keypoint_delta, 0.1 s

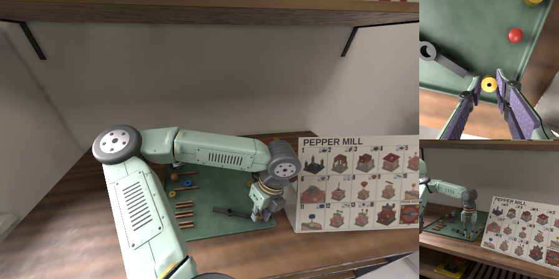R 164 466 242, 0 100 0, 92 0 39, 23. Base. Camera 494, 0 57 82, 100 0 0

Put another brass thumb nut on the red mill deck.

R497474508504500500494500499 B500500500
